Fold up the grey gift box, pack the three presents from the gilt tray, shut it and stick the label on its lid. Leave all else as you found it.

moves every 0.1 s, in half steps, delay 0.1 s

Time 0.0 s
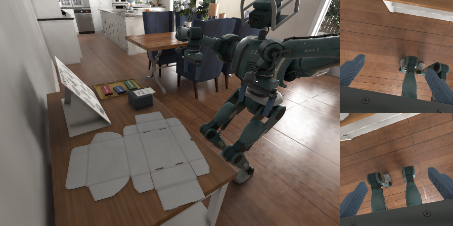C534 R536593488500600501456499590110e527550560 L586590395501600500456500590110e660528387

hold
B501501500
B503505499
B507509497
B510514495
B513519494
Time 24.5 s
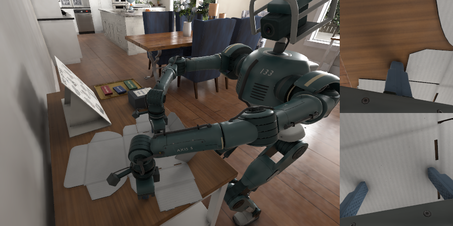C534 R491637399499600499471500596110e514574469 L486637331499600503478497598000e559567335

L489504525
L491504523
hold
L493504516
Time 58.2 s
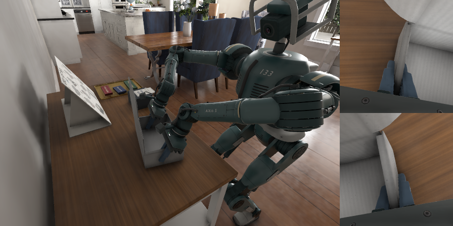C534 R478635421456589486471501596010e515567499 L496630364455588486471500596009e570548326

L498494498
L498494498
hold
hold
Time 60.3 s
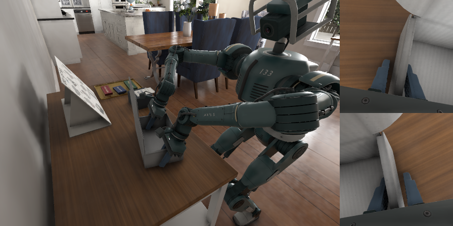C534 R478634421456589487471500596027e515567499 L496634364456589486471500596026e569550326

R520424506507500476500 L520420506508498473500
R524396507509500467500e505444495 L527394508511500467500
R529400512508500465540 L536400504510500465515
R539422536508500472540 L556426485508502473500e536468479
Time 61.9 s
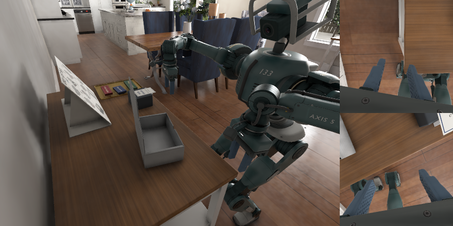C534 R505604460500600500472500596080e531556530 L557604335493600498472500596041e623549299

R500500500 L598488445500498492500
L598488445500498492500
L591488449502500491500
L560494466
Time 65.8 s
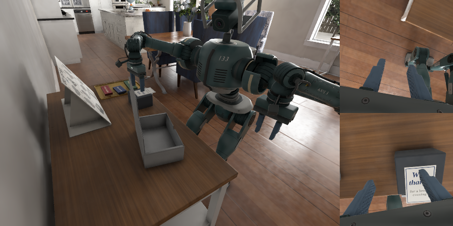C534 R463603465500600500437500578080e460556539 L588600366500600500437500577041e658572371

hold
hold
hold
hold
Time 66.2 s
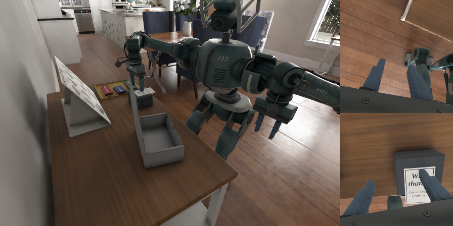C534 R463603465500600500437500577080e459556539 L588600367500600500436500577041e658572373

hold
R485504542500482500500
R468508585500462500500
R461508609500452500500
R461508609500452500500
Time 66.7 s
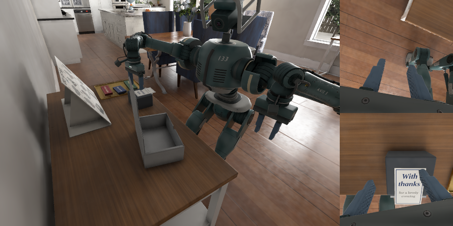C534 R459604473500600500428500569080e461559547 L588600367500600500436500577041e658572373

R463508607500452500500
R463510607500454500500
R462510605502454500500
R462508605502452500500
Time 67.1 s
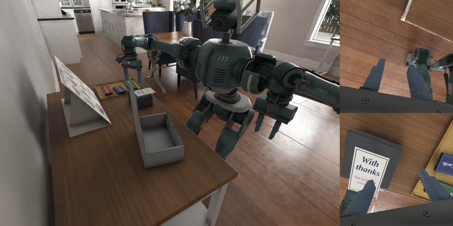C534 R452606496500600499409500541080e472566567 L588600367500600500436500577041e658572373

R460508605500452500500
R461508607500452500500
R461510607500452502500e552524537
R462510605500452502500e544524531
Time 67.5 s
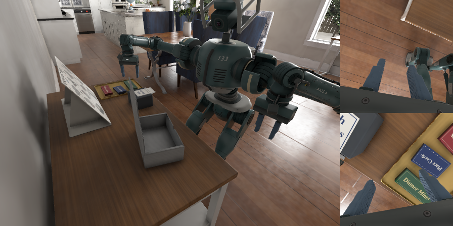C534 R444608518501600499400501508080e483570579 L588600367500600500436500577041e658572373

R462508605500452502500e541520528
R462508605500452502500e536512523
R463510607502452500500e528512516
R463508599502456500500
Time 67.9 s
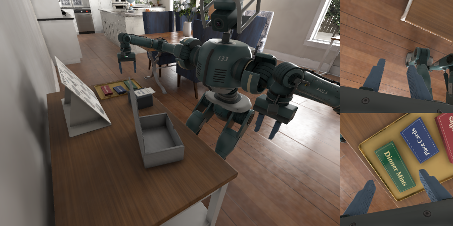C534 R436609540500600499404500474080e492575585 L588600367500600500436500577041e658572373

R475504563500472502500
R491502523500488502500
hold
hold
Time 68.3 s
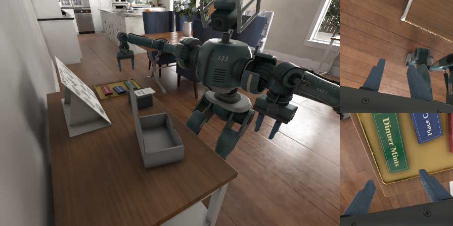C534 R431611554500600500411500454080e495576586 L588600367500600500436500577041e658572373

hold
hold
R510522479500500500488
R519546459
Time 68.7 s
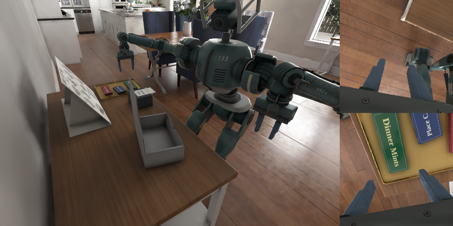C534 R431611553500600500411500454080e495576586 L588600367500600500436500577041e658572373

R524558451
R522560454
R515566468
R510568481e502506500
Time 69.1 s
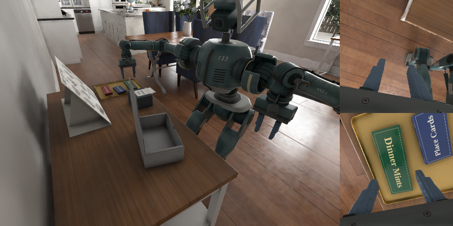C534 R436623544500600500411500454068e496576587 L588600367500600500436500577041e658572373

R505554493
R501536496
R500526500
R500520500
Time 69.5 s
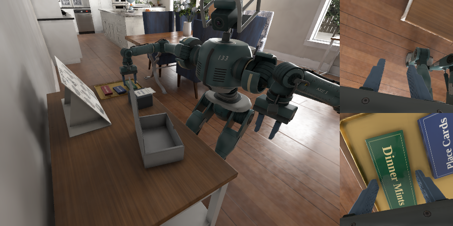C534 R437633542500600500411500454068e496576587 L588600367500600500436500577041e658571373

R500514500
hold
hold
hold
R500498500500500500460
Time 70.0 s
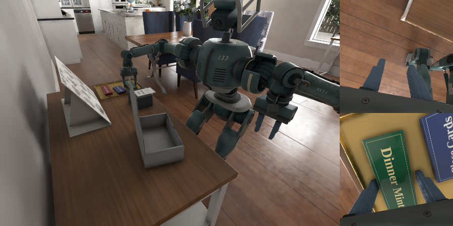C534 R437636542500600500411500454068e496576587 L588600367500600500436500577041e658571373

R500498500500500500460
R500500500500500500460
R500500500500500500460
R500500500500500500490
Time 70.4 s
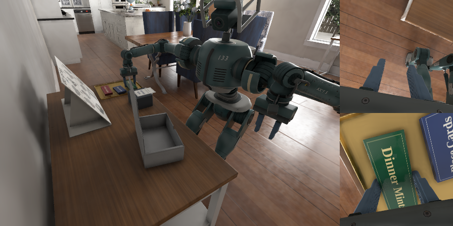C534 R437636542500600500411500454056e496576587 L588600367500600500436500577041e658571373

R500500500500500500490
R500476500500500500490
R500434500
R502400498
R503390495e488502494
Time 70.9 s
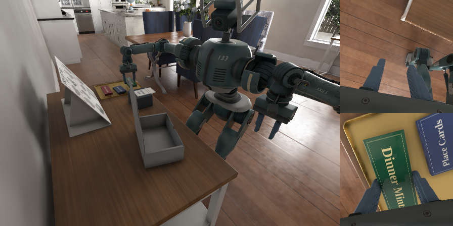C534 R437627542500600500411500454056e496576587 L588600367500600500436500577041e658571373

R511406477
R527436447
R539466419502502500500
R546486405
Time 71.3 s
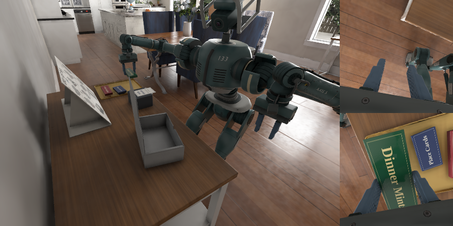C534 R440610535500600500411500454056e493575585 L588600367500600500436500577041e657572373

R549496401500504500500
R549498401
R549500401498504498500
R549498401500504498500
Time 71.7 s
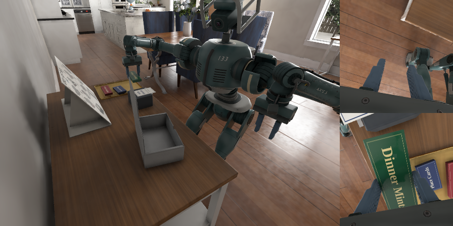C534 R450609514499600501410500456056e485571580 L588600367500600500436500577041e657572373

R547498401500504500500
R547498401500504500500
R548498403e445470429
R550498403498504498500e447466422
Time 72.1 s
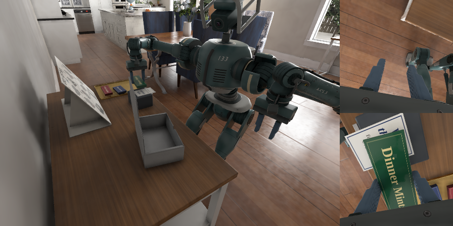C534 R460609494500600501409500459056e473567568 L588600367500600500436500577041e657572373

R549498401498504500500e451462411
R549498401500504500500
R547498401
R547498401498504500500
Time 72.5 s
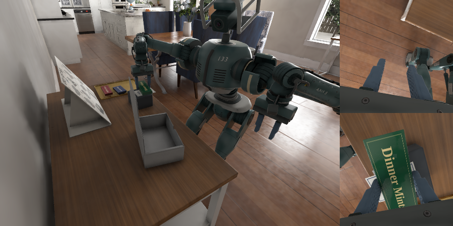C534 R470608473500600501408500461056e462559550 L588600367500600500436500577041e657572373

R547498401
R547498401500504500500
R542500398e493480387
R538502397498504500500e502482391
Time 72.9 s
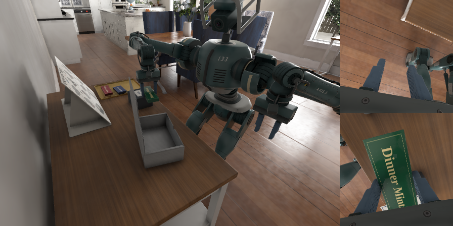C534 R480608453500600501407500464056e457555526 L588600367500600500436500577041e657572373

R532504396498504500500e510486393
R529506395498504500500
R525506394498504500500
R523504394498504500500
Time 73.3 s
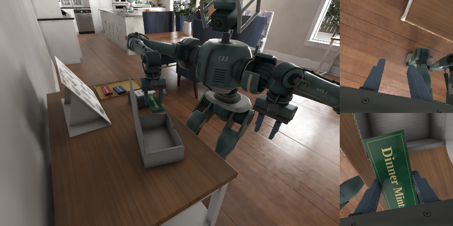C534 R487609431500600501406500466056e459552503 L588600367500600500436500577041e658572373

R523506394498504500500
R523506392498504500500e546504403
R523506392498504500500e553504408
R521506395498506500500e561510406
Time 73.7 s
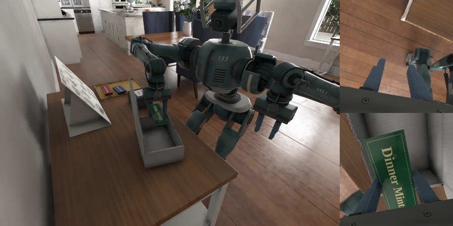C534 R492610409500600501405500469056e466553481 L588600367500600500436500577041e657572373

R516504416e552508431
R507500457
R498498490498500500500
hold
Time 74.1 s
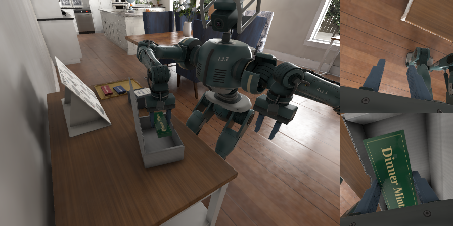C534 R495611395500600500404500472056e476555467 L588600367500600500436500577041e657572373

hold
hold
R498538500
R498578498
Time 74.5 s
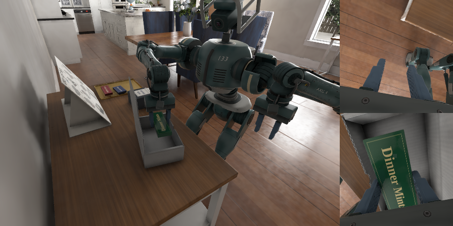C534 R495612395500600500404500472056e476555467 L588600367500600500436500577041e658572373

R498598500
R500590500
R500564500e500528498
R500538500
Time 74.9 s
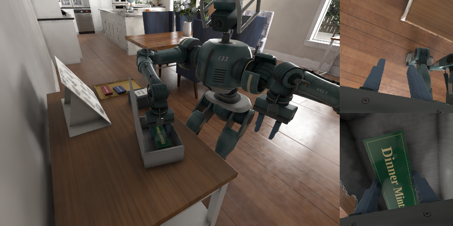C534 R495631395500600500404500471056e475564466 L588600367500600500436500577041e658572373

R500520500
R500520500500500500514
R500512500
R500504500
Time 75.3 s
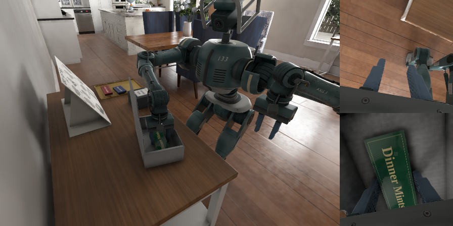C534 R494636395500600500404500472064e475567466 L588600367500600500436500577041e657572373

hold
hold
hold
R500454500
R500408500
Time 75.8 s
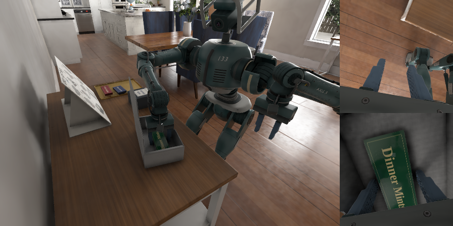C534 R494635395500600500404500471070e475567466 L588600367500600500436500577041e657572373

R501384504e500440508
R499394513500500500505e497440515
R492424545500498500500
R484458582502496500500
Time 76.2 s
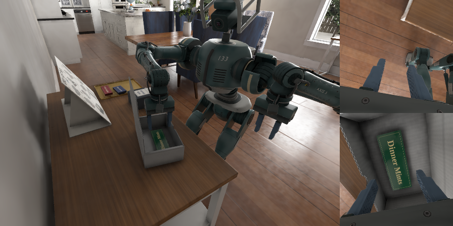C534 R494613397500600499404500471074e475557468 L588600367500600500436500577041e658572373

R477482604502496500500
R478492610502496500500e448488596
R478496612502494500500e453494601
R476498612e460496605
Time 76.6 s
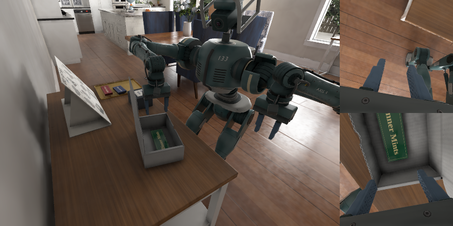C534 R490609418500600500405500468075e465552485 L588600367500600500436500577041e658572373

R472498611502496500500e467500608
R467498608502494500500e474506611
R450498597502494500500e482510609
R432500587502492498500e491514603
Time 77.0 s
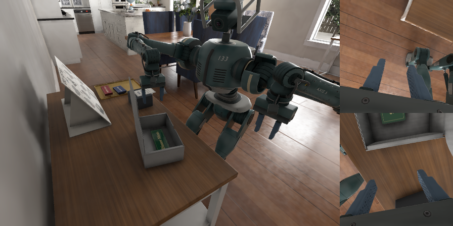C534 R484608440499600500406499465075e458552507 L588600367500600500436500577041e658572373

R414500573502492498500e497514595
R406500563500492500500
R403502559500492500500
R406502563502492500500
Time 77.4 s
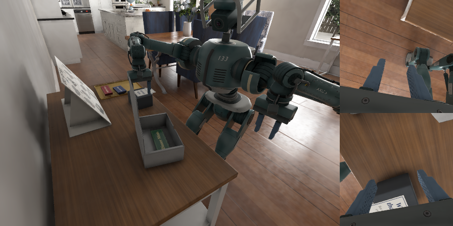C534 R466608455500600499409500459075e457555527 L588600367500600500436500577041e658572373

R411502569
R416502574500496502500
R422502579e519512563
R425502583e522506563
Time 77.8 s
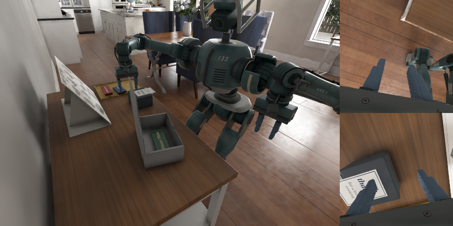C534 R448608470500600500410500456075e459560542 L588600367500600500436500577041e658572373

R425502585500498500500
R425504585
R425504585
R426504582500498502500
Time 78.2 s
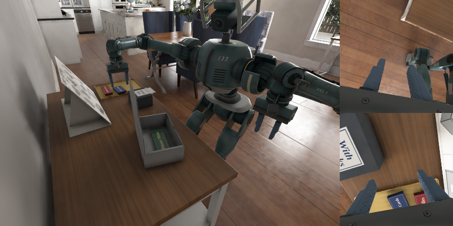C534 R432609488501600500411500455075e464562554 L588600367500600500436500577041e658572373

R427502584
R427502584
R425502585500498500500
R425504583
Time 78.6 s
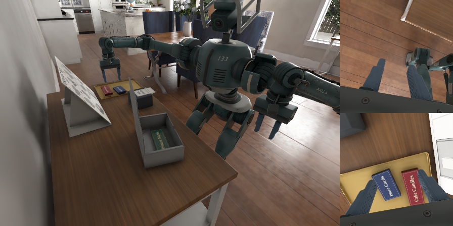C534 R417610505500600500411500454075e467564560 L588600367500600500436500577041e658572373

R427504584e500494498
R427504584500498502500
R425502583
R429504576
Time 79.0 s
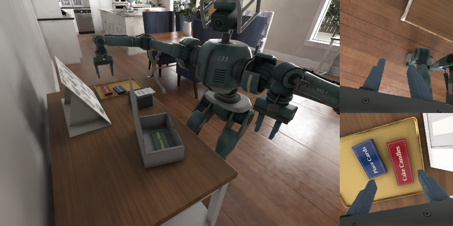C534 R402610523501600500412500452075e467564560 L588600367500600500436500577041e657572373

R455502547
R484500518
R498498500
hold
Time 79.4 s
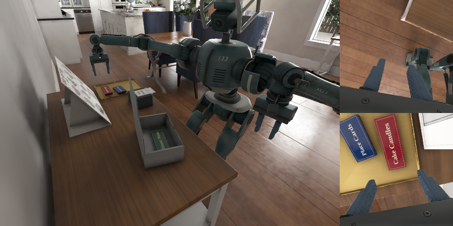C534 R394611532500600500412500452075e464564556 L588600367500600500436500577041e657572373

hold
hold
R510524481500498500489
R520546463
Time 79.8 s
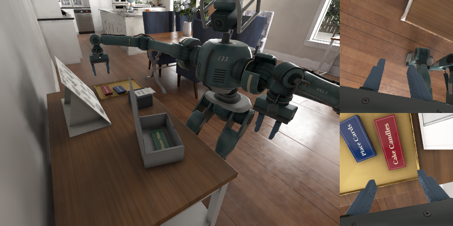C534 R394611531500600500412500452073e464564556 L588600367500600500436500577041e657572373

R526560453
R525560455
R519566467
R510568481
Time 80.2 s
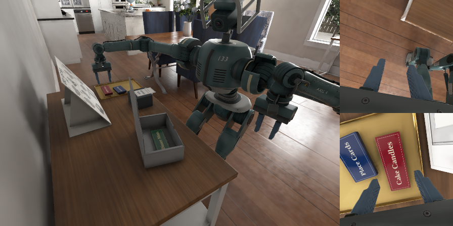C534 R399623522500600500413500451064e465567557 L588600367500600500436500577041e657572373

R505554493
R502534498
R500524498
R500522500e498500498
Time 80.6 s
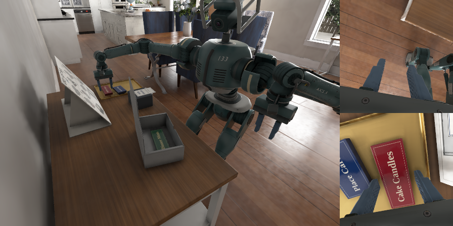C534 R400633521500600500413500452064e465569557 L588600367500600500436500577041e657572373

R500514500e500498500
Re500498502
hold
hold
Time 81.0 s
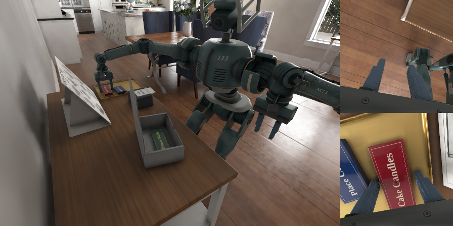C534 R400636521500600500413500451064e465569557 L588600367500600500436500577041e658572373

R500500500500500500460
R500500500500500500460
R500500500500500500460
R500500500500500500460
R500500500500500500490
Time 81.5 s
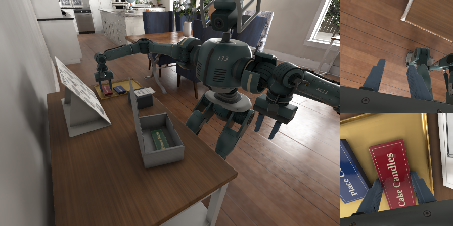C534 R400636521500600500413500451050e465569557 L588600367500600500436500577041e658572373

R500500500500500500490
R500492500500500500490
R500454500
R500412500
R503388497
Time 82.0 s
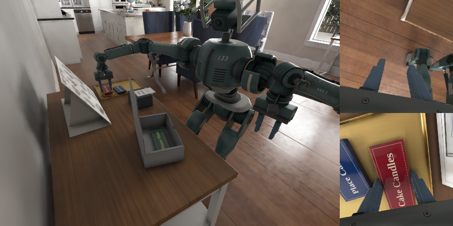C534 R400632521500600500413500451049e465569557 L587600367500600500436500577041e658572373

R510394490
R533422466
R556454440e505482505
R571480424502502500500e503490503
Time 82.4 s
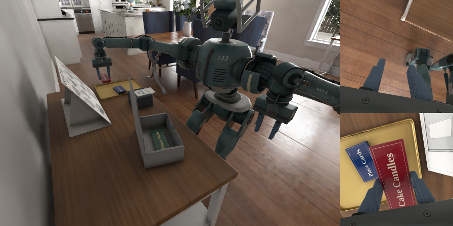C534 R403612518500600500412499452049e466565558 L588600367500600500436500577041e658572373

R576494419e500494498
R577500417500502498500
R577500417500502498500
R577498417500502498500
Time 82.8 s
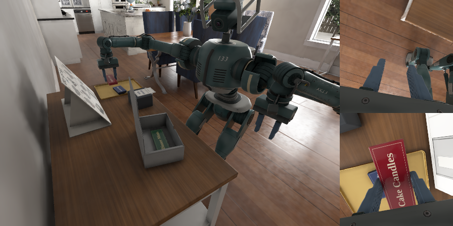C534 R418609501499600500412500453049e466563558 L588600367500600500436500577041e657572373

R577500417500502498500
R577498417
R577498417500502500500
R575498417e481484451
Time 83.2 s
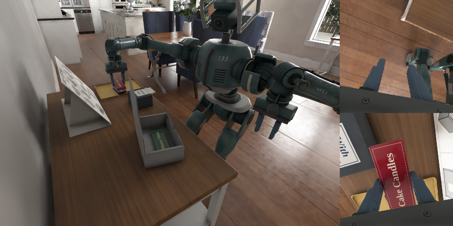C534 R434609484500600500411500454049e463562552 L588600367500600500436500577041e657572373

R578500419500502500500e481480445
R578498421500504498500e482480440
R583498424
R587498431500504500500
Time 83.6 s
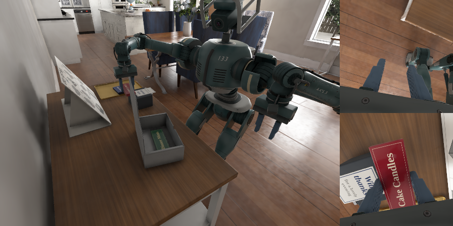C534 R450608467500600500410500456049e459559541 L588600367500600500436500577041e657572373

R592500436500506500500
R595498439498508500500e494482430
R595500441500510498500e498478427
R588500435500510500500
